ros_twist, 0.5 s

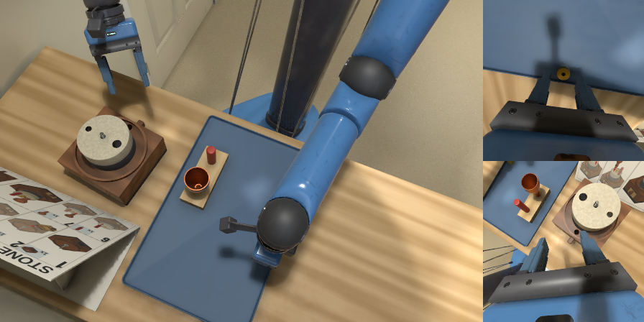R 447 -192 185, 34 45 -83, 79 -61 0, 60. L 541 236 57, 0 0 -100, -98 -22 0, 46. Base. Camera 703 234 805, -36 -19 -91, -56 82 5

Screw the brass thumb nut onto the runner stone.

right_twist: {linear: {x: 0.000, y: 0.000, z: 0.000}, angular: {x: 0.00, y: 0.00, z: 0.00}}
right_gripper: {position: 0.060}
left_twist: {linear: {x: 0.000, y: -0.002, z: -0.044}, angular: {x: 0.00, y: 0.00, z: 0.00}}
left_gripper: {position: 0.039}
cmd_vel: {linear: {x: 0.000, y: 0.000}, angular: {z: 0.000}}
